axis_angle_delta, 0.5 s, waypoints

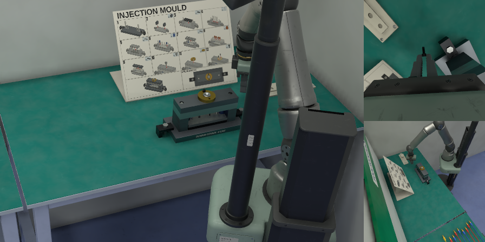R 499 150 79, 0 -5 -100, -100 6 -1, 9. Base. Camera -1151 245 1173, 79 5 -61, 11 -99 7

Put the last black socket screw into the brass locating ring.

position: -4.0 3.7 6.5; rotation: 0.61 0.14 0.78 38.1; gripper: 0.0
